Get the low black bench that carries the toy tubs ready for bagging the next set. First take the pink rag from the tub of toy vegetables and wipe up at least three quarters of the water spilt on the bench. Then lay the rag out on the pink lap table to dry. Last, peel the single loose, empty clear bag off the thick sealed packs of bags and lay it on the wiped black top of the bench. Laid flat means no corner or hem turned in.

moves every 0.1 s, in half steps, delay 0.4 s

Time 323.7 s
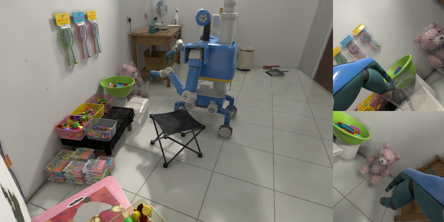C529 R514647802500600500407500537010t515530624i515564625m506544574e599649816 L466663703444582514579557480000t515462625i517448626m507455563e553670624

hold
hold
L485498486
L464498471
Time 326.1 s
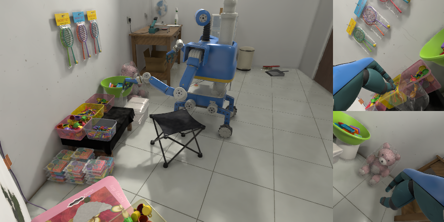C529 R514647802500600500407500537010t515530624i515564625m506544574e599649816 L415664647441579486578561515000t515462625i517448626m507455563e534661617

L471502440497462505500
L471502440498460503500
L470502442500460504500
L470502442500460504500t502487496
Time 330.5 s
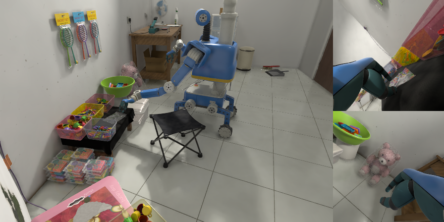C529 R514647802500600500407500537010t515530624i515564625m506544574e599649816 L412706630464574444541567562010t515471624i515435625m507456574e515660651

L508430510525512483500
L506436509524510484500
L507452504517508487500
L503468502510504492500
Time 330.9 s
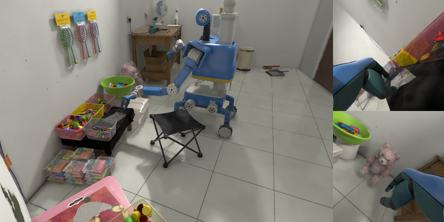C529 R514647802500600500407500537010t515530624i515564625m506544574e599649816 L415699636467581452547559566010t515471624i515435625m507456574e522664649

hold
hold
L500496500500500500500
hold
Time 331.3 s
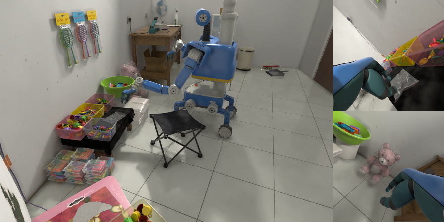C529 R514647802500600500407500537010t515530624i515564625m506544574e599649816 L417688638473590467557543570010t515471624i515435625m507456574e524665647

hold
L491508485508502495500
L481518470515504488500
L473526457522504480500
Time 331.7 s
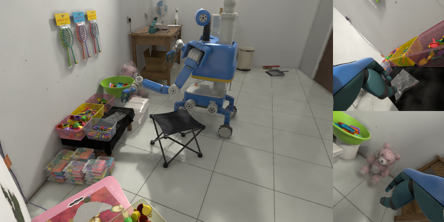C529 R514647802500600500407500537010t515530624i515564625m506544574e599649816 L417688638473591467557542570010t515471624i515435625m507456574e524665647

L468532452525506478500
L466534448527506479500
L469538448525506478500
L475542461522506480500
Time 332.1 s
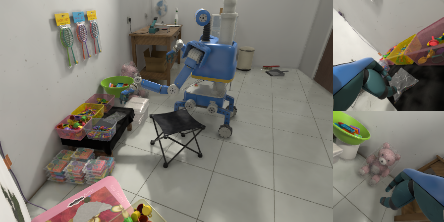C529 R514647802500600500407500537010t515530624i515564625m506544574e599649816 L414692633480595476561532572010t515471624i515435625m507456574e521663645

L483546475519504484500
L493544489514502490500
L499534494509500494500
L501518498
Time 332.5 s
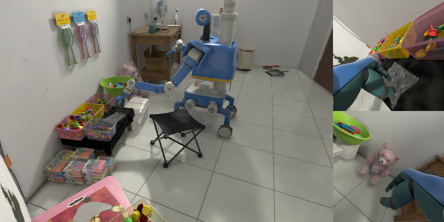C529 R514647802500600500407500537010t515530624i515564625m506544574e599649816 L409699625492599491567511573010t515471624i515435625m507456574e514658642

hold
L500496500500500500500
hold
hold
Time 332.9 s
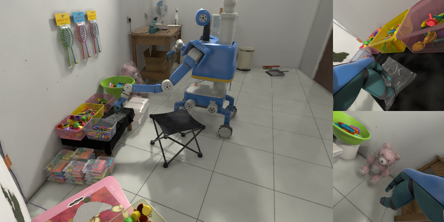C529 R514647802500600500407500537010t515530624i515564625m506544574e599649816 L407708623500600500568500573010t515471624i515435625m507456574e509653641

L500498500
L500502500
L502506501
L502506501
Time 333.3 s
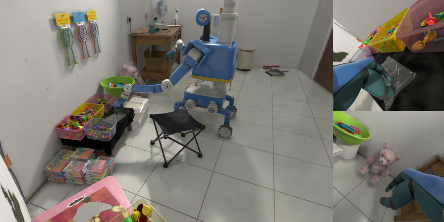C529 R514647802500600500407500537010t515530624i515564625m506544574e599649816 L407708623500600500568500573010t515471624i515435625m507456574e508653641

L502506501
L500506500
L500506500
L500506500
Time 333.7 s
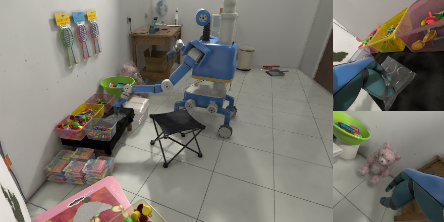C529 R514647802500600500407500537010t515530624i515564625m506544574e599649816 L407709623500600500568500573010t515471624i515435625m507456574e508653641

L502504501
hold
hold
L501498498
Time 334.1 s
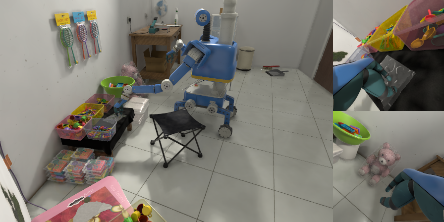C529 R514647802500600500407500537010t515530624i515564625m506544574e599649816 L407711623500600500568500573010t515471624i515436625m507456574e508652642

hold
hold
L502498501
hold
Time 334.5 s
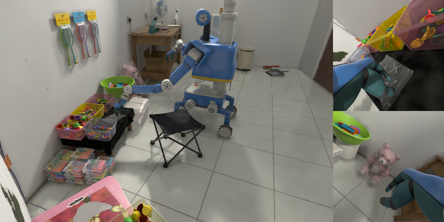C529 R514647802500600500407500537010t515530624i515564625m506544574e599649816 L407711623500600500568500573010t515471624i515436625m507456574e508653642

hold
hold
L502478501t500512500i500486500
L502456501t500515500i500481500
